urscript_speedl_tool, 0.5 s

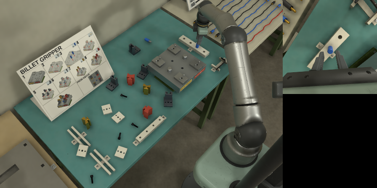R 327 1174 1179, 0 100 0, 0 0 -100, 32. Base. Camera 1251, 0 82 57, 100 0 0

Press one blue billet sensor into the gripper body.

speedl(in_tool([-0.002, 0.003, 0.038, 0.00, 0.02, 0.00]), a=5)
rq_move(182)
set_base([0.000, 0.000, 0.000])
